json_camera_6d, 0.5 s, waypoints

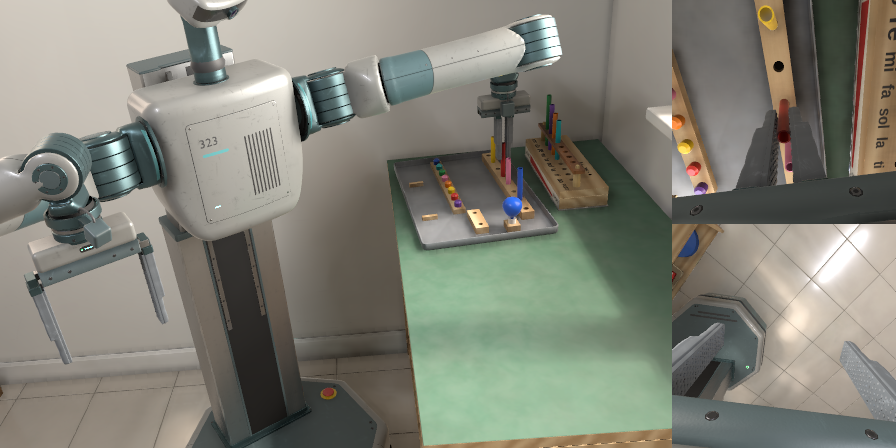R -316 155 940, 11 87 48, -84 34 -42, 128. L 456 -191 1796, 11 87 48, 99 -13 0, 12. Base. Camera 833, -12 -87 -48
{"right": {"position": [-0.316, 0.155, 0.940], "rotation": [0.523, 0.355, -0.775, -0.845, 0.337, -0.415], "gripper": 0.128}, "left": {"position": [0.456, -0.191, 1.796], "rotation": [-0.065, -0.472, 0.879, 0.992, -0.129, 0.004], "gripper": 0.012}, "base": [0.000, 0.000, 0.000]}

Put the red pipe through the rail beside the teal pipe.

{"right": {"position": [-0.316, 0.155, 0.940], "rotation": [0.523, 0.355, -0.775, -0.845, 0.336, -0.416], "gripper": 0.128}, "left": {"position": [0.457, -0.222, 1.779], "rotation": [-0.056, -0.473, 0.879, 0.992, -0.124, -0.003], "gripper": 0.000}, "base": [0.000, 0.000, 0.000]}
